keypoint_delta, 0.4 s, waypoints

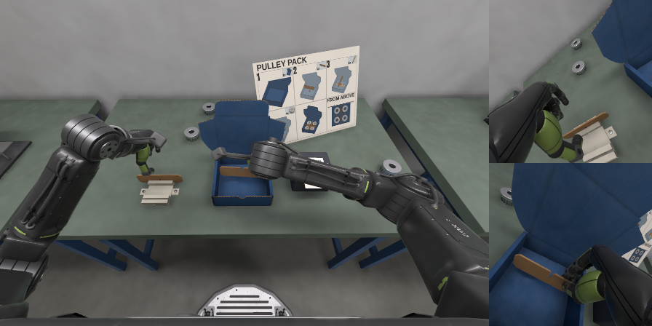R 28 495 370, -7 99 7, 11 -6 99, 0, tips 16 40 124, 23 52 126, 7 53 125, -11 43 56, -22 42 51. L -251 445 359, 0 100 0, 2 0 -100, 38, tips 15 -10 114, 15 -83 115, 6 -43 74, -10 -41 66, -21 -39 59. Base. Head 0 52. Camera 581, 0 78 62, 100 0 0

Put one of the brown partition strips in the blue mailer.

R500534500501500501501500501t505521490i497486494m499492496r500500500l500500500 L500500500501500496500500505t500500500i500500500m500500500r500500500l500500500 B500500500
